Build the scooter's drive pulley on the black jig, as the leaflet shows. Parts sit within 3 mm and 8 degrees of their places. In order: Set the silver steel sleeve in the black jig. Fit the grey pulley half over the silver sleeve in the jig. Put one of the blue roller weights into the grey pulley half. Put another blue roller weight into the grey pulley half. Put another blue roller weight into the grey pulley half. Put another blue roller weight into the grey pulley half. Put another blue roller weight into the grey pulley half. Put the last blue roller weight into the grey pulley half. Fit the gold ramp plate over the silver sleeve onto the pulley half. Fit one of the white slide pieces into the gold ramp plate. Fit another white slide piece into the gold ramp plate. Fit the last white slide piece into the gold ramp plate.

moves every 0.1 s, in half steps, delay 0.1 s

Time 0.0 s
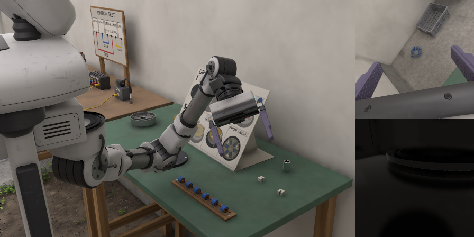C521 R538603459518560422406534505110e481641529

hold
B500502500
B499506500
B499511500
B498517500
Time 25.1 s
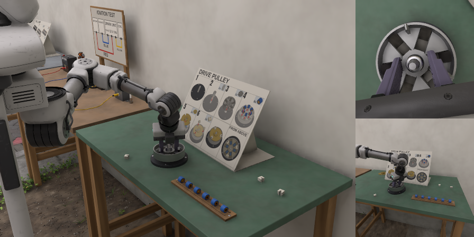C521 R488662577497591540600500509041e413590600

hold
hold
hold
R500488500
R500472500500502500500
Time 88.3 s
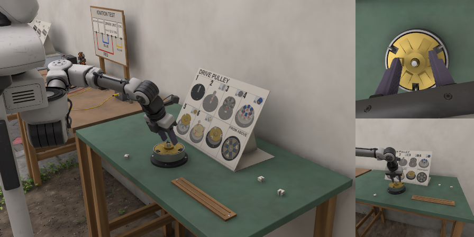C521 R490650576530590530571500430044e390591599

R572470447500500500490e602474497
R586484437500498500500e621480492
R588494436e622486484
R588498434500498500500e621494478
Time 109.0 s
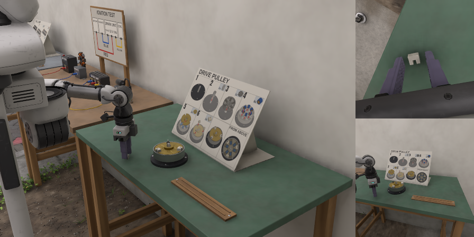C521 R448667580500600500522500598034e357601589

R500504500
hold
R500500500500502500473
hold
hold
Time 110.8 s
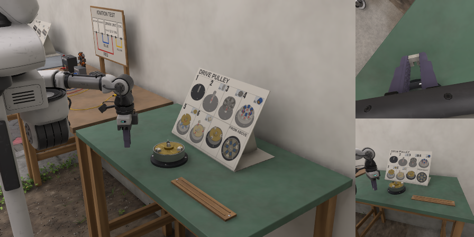C521 R450655581500600500496500600016e359595589

R520476503500460500500
R524478504500460500500
R526482504502460500500
R527486507502460500500
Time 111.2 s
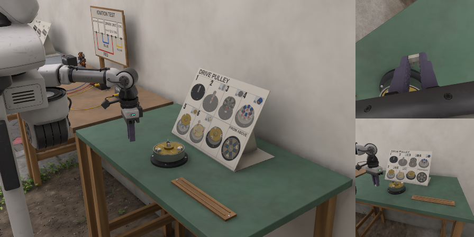C521 R454650582500600500467500594016e363591591

R530488505500460500500e529480509
R532490505500460500500e529480509
R532492505500460500500e529478507
R532494505500460498500
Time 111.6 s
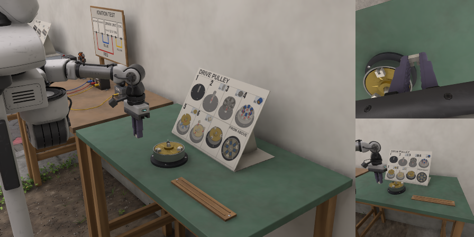C521 R460648583500600500441500581016e369586593

R532496505500460498500
R532498505500460500500
R531498507500460500500
R531500507500460500500
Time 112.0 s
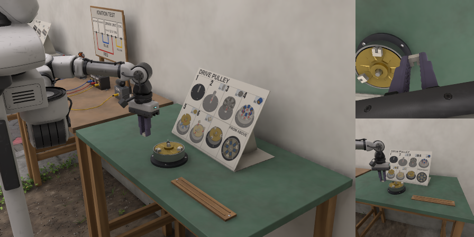C521 R467647584500600499420500560016e376584594

R532500505500460500500
R534502506500460500500e534484504
R534502506502462500500
R532502505502462500500
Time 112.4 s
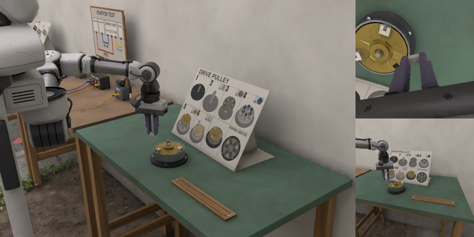C521 R474647585500600499406500534016e382581596

R532502505500460498500
R534502506500460498500
R537506506500462500500
R541510507500468500500e542494503
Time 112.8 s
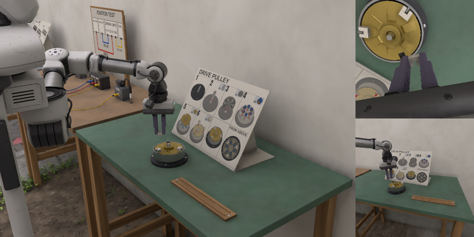C521 R481648586501600500400501506016e389580596

R534514506500480500500
R522514504
R510510502
hold
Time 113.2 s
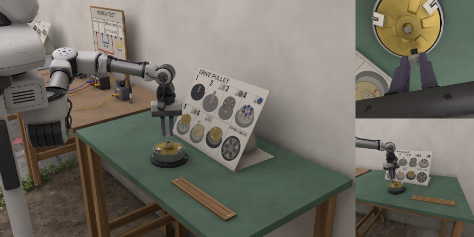C521 R487651587500600499400500494016e397580597

hold
hold
R500510502
R500520502498500500500
R500524502
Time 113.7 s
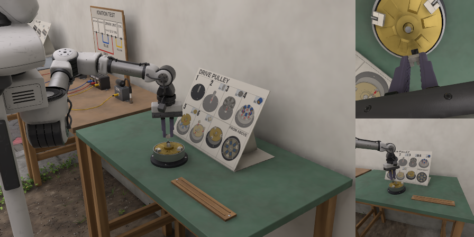C521 R487652587500600499400500494016e397580597

R500522502
R498520500
R500518500
R500510500500500498500
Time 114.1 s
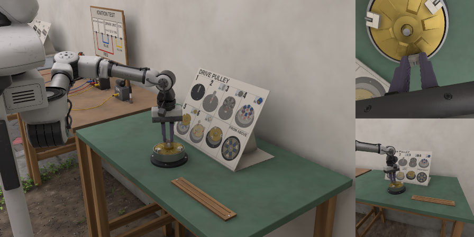C521 R487657587500600499400500494016e397583598

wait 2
R500500500
R500500500500500500510
R500500500500500500509
hold
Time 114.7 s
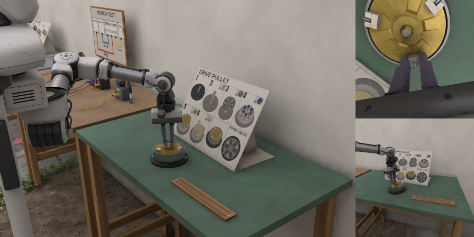C521 R487658588501600499400501494016e397584598

hold
hold
hold
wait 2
R500486500
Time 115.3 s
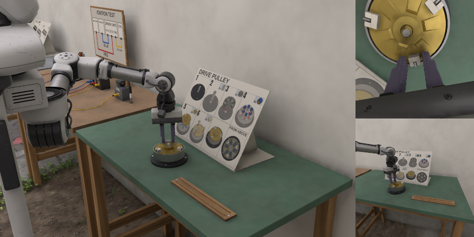C521 R487657588501600499400501494025e397584598

R500468500500502500500e499478494
R499444496504508499500
R495428491511514496500e483476491
R489426482517522493500e475490494
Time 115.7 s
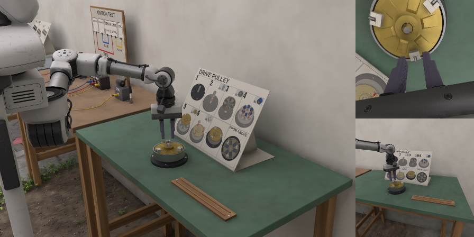C521 R487651587502600500400502496025e396580597

R484432473520528491540e467490492
R482436464520530489540e464502496
R478440460518530487540e462508498
R477446458519530485540
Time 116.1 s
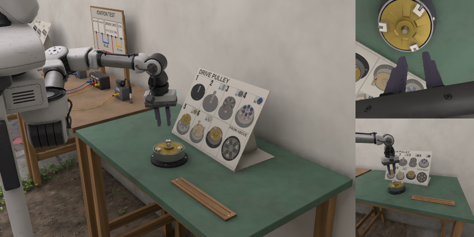C521 R484636582510599512401508515030e389578596

R475450455519530485540
R475452453517528485540
R477456456513524486536
R481468466508516491500
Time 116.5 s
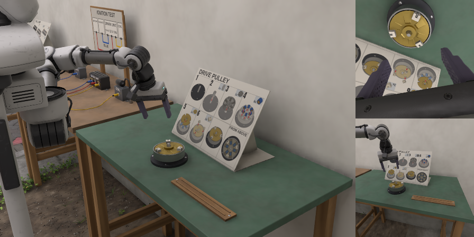C521 R479625572525594522409515537088e380578594

R488480478503508496500
R494492489
R499498496
hold
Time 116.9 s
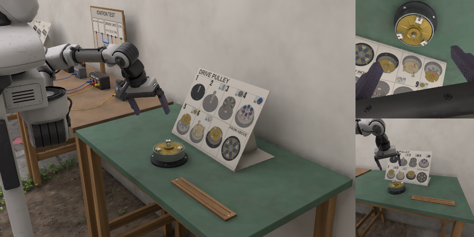C521 R476620567530592523412518545109e376578593

hold
hold
hold
hold
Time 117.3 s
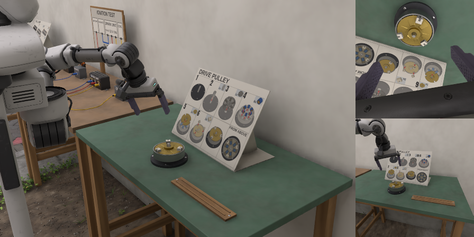C521 R476620567530592523412518545109e377578593

hold
hold
hold
hold
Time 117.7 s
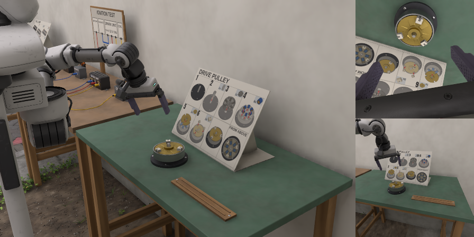C521 R476620567530592523412518545109e377577593

done
